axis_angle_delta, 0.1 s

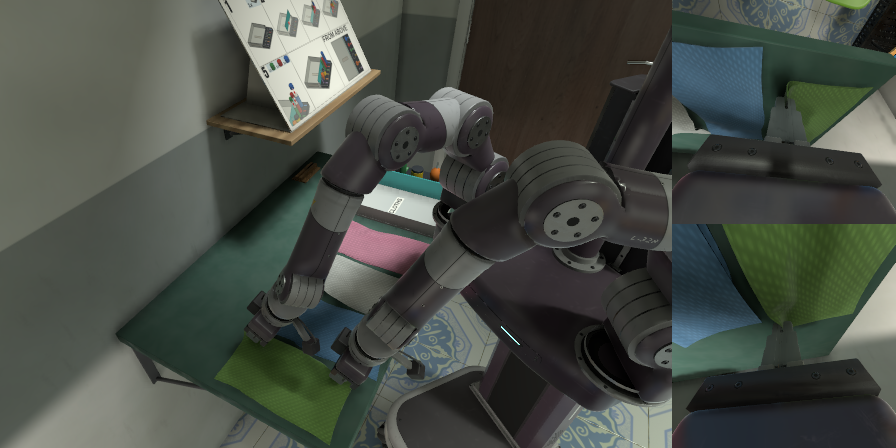R 537 -183 31, 36 -38 -86, 77 64 4, 2. L 417 -35 31, 27 -29 -92, 78 63 3, 2. Base. Camera 565 320 704, -29 -71 -64, -92 39 -1

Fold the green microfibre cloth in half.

right position: 0.0 0.0 0.0; gripper: 3.6
left position: 0.0 0.0 0.0; gripper: 3.6
base: 0.0 0.0 0.0
